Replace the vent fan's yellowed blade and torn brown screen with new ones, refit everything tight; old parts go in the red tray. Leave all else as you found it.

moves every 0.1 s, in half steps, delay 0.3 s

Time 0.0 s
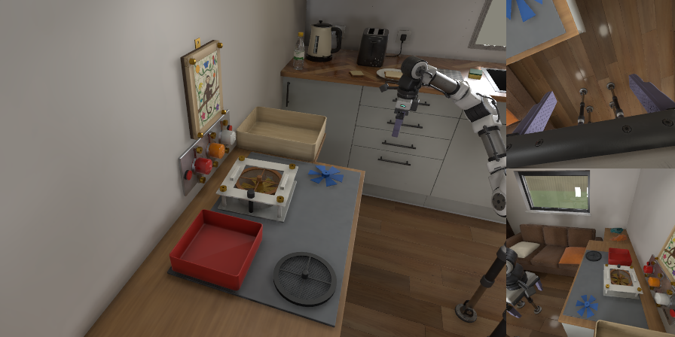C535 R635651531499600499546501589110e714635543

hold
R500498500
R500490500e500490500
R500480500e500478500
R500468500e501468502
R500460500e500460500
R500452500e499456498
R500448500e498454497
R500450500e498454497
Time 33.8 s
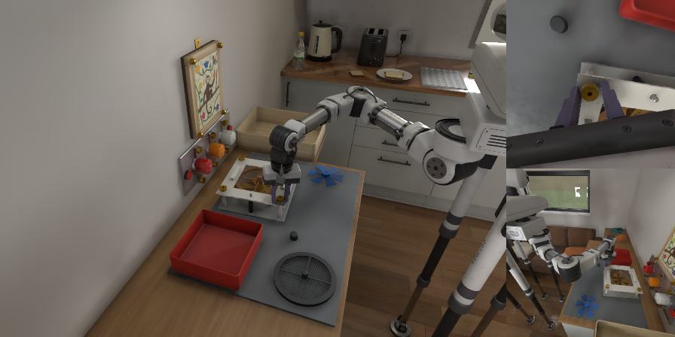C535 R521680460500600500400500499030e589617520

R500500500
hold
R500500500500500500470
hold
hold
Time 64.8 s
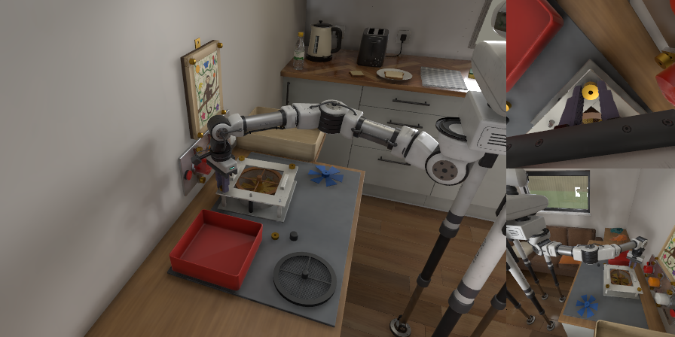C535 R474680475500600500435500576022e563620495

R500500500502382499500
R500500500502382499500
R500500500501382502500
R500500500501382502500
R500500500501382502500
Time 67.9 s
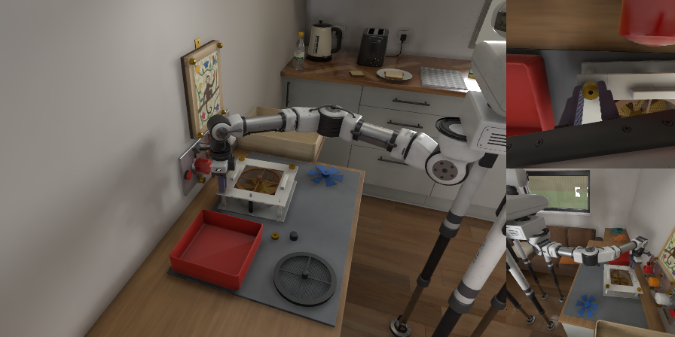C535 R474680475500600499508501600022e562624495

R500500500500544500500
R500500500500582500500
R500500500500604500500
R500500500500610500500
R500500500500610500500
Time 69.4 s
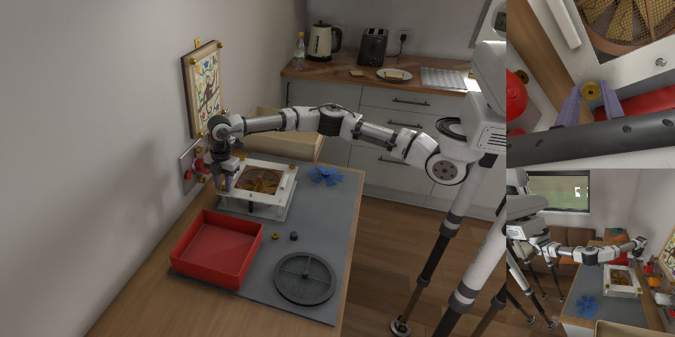C535 R474680475500600500584500446030e563623495

R500500500498602501500
R500500500498566501500
R500500500499526498500
hold
R500500500500500500500
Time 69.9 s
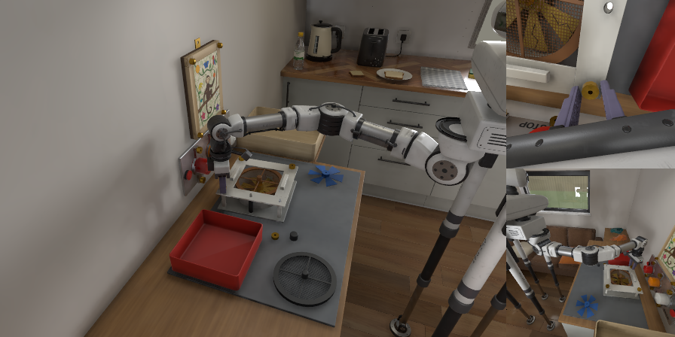C535 R474680475500600500504500400030e563622495

hold
hold
R500500500500500500470
hold
hold
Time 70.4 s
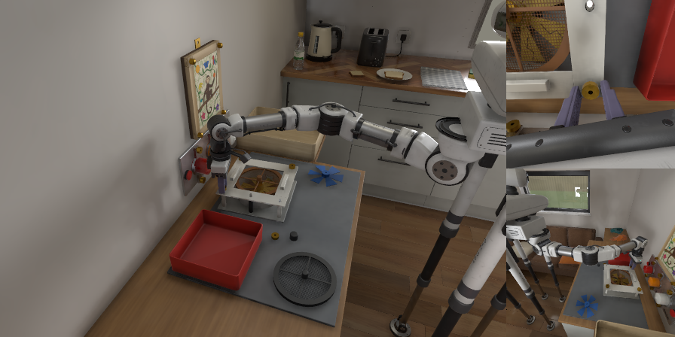C535 R474680475500600500492500400030e563622495

hold
hold
hold
R500500500500492500500
R500500500500456500500
R500500500500416500500
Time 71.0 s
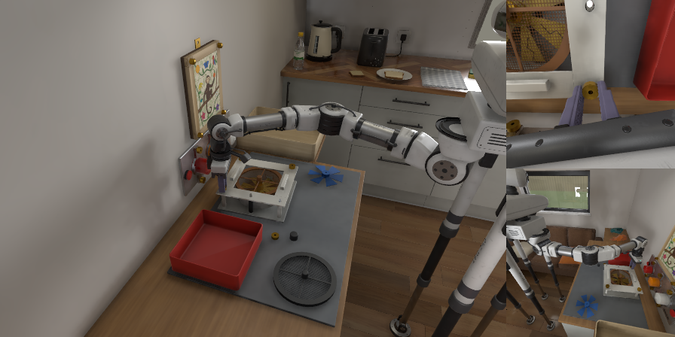C535 R474680475500600500492500400022e563622495

R500500500500396500500
R500500500500392500500
R500500500501390502500
R500500500501390502500
R500500500503390500500
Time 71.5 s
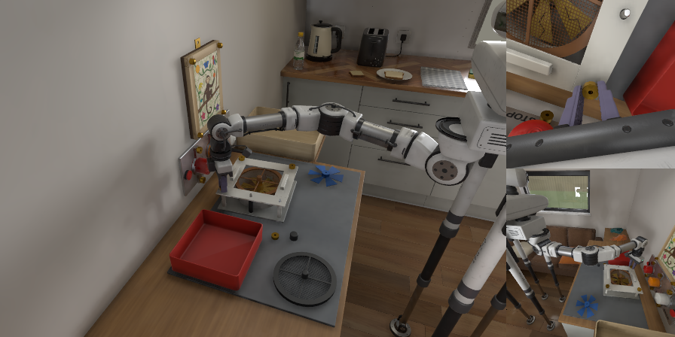C535 R474680475500600500540500408022e563622495

R500500500503390500500
R500500500501390502500
R500500500501390502500
R500500500501390502500
R500500500501390502500
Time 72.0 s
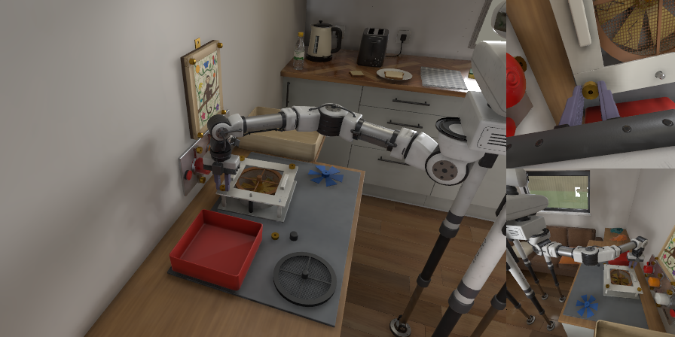C535 R474680475500600500598500482022e562623495

R500500500501390502500
R500498500501390502500
R500498500501390502500
R500498500500398500500
R500498500502434499500
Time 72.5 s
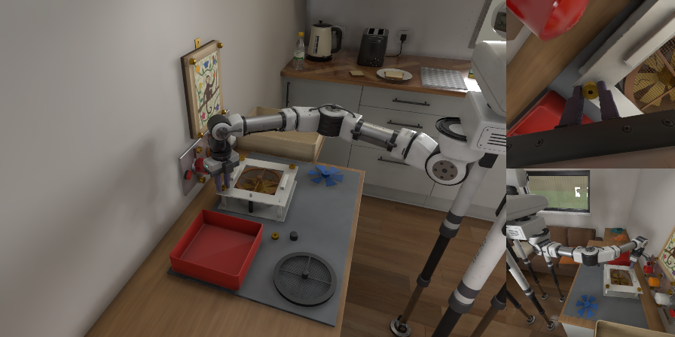C535 R474680475500600499569500572022e562623495

R499496498
R500494500
R500496500
hold
hold
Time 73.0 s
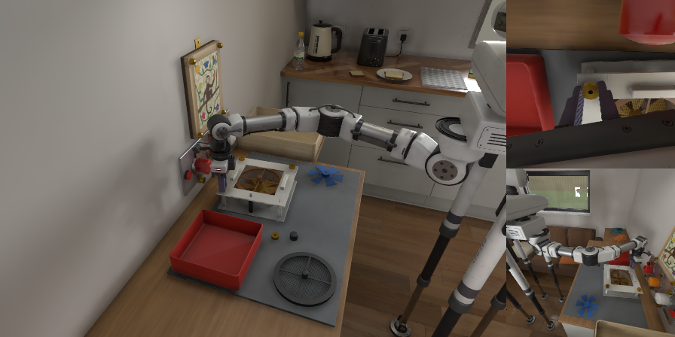C535 R474680475500600500508500600022e562623495

R501486502500508500500
R506470508500522500500
R525466534498558501500
R548476564498594501500
R564488589500616500500
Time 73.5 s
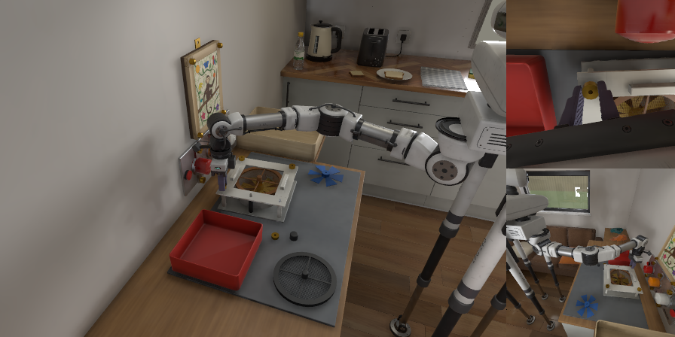C535 R474677475500600500512500599022e562623495

R570496597499620498500e573498573
R573500598499620498500e577504570
R574500599499620498500
R571500599500620500500
R571500599500620500500
